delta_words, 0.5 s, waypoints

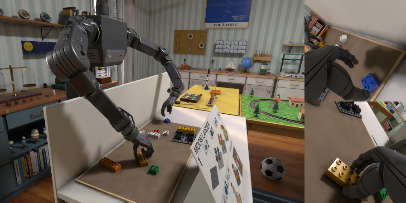R -27 453 735, 0 100 0, 96 0 27, 31, tips 13 14 105, 20 58 105, 5 58 105, -8 34 55, -18 33 50. L 110 409 1185, 0 100 0, 69 0 73, 56, tips 12 -5 104, 20 -73 105, 6 -73 105, -9 -33 56, -18 -33 50. Base. Camera 481, 1 27 96, 100 -3 0

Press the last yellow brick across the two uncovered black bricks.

R down 2 near 1 close 20t503533490i498483495m499483494r500500497l501501497 L right 0 tipaway 0 open 1t500500500i500500500m500500500r500500500l500500500 B500500500
